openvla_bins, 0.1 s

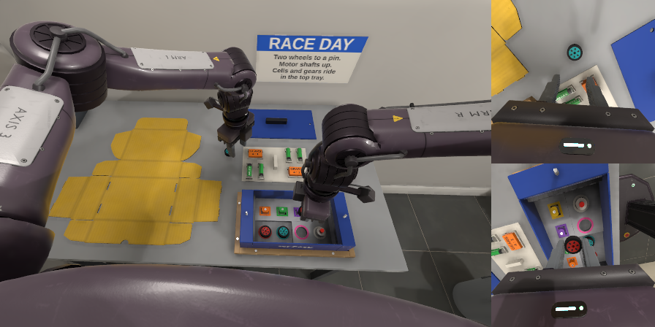R 151 117 567, 0 54 84, -19 83 -53, 29. L -26 -50 718, 0 54 84, 62 -66 42, 46. Base. Head 7 57. Camera 639, 0 -54 -84

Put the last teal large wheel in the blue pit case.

111 134 129 128 124 122 0 122 124 131 128 119 113 106 128 128 128 128 128
